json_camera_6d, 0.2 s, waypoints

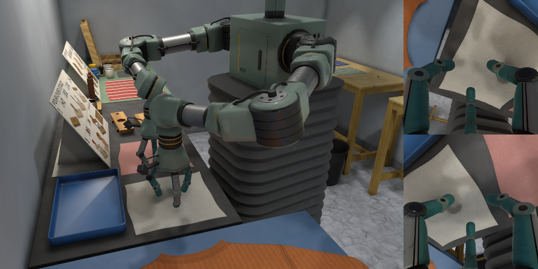R -140 82 1077, 2 91 41, 70 -30 64, 62, tips 0 -39 147, 34 19 146, -34 19 146. L -77 159 911, 1 90 44, -97 -10 22, 61, tips 0 39 146, 33 -19 147, -33 -19 147. Base. Camera 607, -1 -91 -42
{"right": {"position": [-0.140, 0.082, 1.077], "rotation": [-0.712, -0.276, 0.646, 0.702, -0.303, 0.644], "gripper": 0.062, "thumb": [0.000, -0.039, 0.147], "index": [0.034, 0.019, 0.146], "middle": [-0.034, 0.019, 0.146]}, "left": {"position": [-0.077, 0.159, 0.911], "rotation": [-0.241, 0.424, -0.873, -0.970, -0.099, 0.220], "gripper": 0.061, "thumb": [0.000, 0.039, 0.146], "index": [0.033, -0.019, 0.147], "middle": [-0.033, -0.019, 0.147]}, "base": [0.000, 0.000, 0.000]}

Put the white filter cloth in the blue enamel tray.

{"right": {"position": [-0.131, 0.092, 1.071], "rotation": [-0.737, -0.266, 0.622, 0.676, -0.304, 0.671], "gripper": 0.062, "thumb": [0.000, -0.039, 0.147], "index": [0.034, 0.020, 0.147], "middle": [-0.034, 0.020, 0.147]}, "left": {"position": [-0.073, 0.168, 0.908], "rotation": [-0.218, 0.425, -0.879, -0.976, -0.089, 0.199], "gripper": 0.062, "thumb": [0.000, 0.039, 0.147], "index": [0.034, -0.020, 0.147], "middle": [-0.034, -0.020, 0.147]}, "base": [0.000, 0.000, 0.000]}
